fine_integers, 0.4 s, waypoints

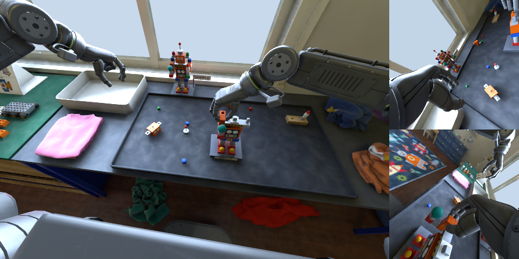R 446 -32 215, -1 1 -100, -2 100 1, 13, tips 13 26 104, 20 51 106, 5 51 105, -9 36 47, -18 35 43. L 499 320 281, 0 0 -100, -87 50 0, 30, tips 13 -18 104, 20 -60 105, 5 -61 105, -9 -34 55, -18 -33 49. Base. Camera 128 11 552, 61 8 -79, 14 -99 0
44565,-3160,21540,252,-31275,-141,1292,1291,2586,10445,1964,5134,10567,547,5142,10550,-850,3576,4685,-1847,3512,4310,49936,32038,28094,15670,-27202,45,3004,1273,-1789,10438,1997,-6045,10499,522,-6060,10494,-871,-3392,5505,-1784,-3325,4947,0,0,0

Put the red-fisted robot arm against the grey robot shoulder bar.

44680,-3193,20661,252,-31278,-150,27,1476,4444,9804,1811,4143,10240,516,4261,10161,-862,3555,4706,-1816,3513,4313,49941,32038,28091,15668,-27201,50,3022,1285,-1785,10440,1998,-6027,10496,524,-6027,10569,-874,-3391,5508,-1840,-3321,4901,7,-3,-1
